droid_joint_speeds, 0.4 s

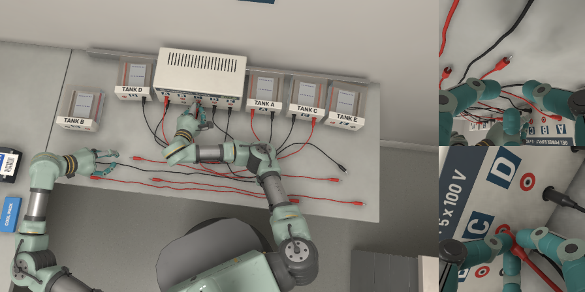R joints 58 14 -71 93 54 -147 -32, 633 -157 73, 69 -55 -47, -37 29 -88, 7, tips 0 -8 144, 12 6 147, -11 7 146. L joints 70 45 -66 80 133 -88 -94, 570 191 86, 4 -64 -77, 85 43 -31, 25, tips 0 20 147, 18 -10 146, -18 -11 147. Torso joints 308. Base. Camera 187 -58 1242, 23 -10 -97, -39 -92 0

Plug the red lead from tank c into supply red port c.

[-0.04, 0.04, -0.02, 0.15, -0.03, -0.04, 0.01, 0.90, 0.000, -0.013, 0.001, 0.018, 0.008, 0.005, -0.019, 0.008, 0.005, 0.00, 0.01, 0.00, 0.01, 0.00, 0.00, 0.00, 0.82, 0.000, 0.000, 0.000, 0.000, 0.000, 0.000, 0.000, 0.000, 0.000, 0.000, 0.000, 0.000, 0.000]
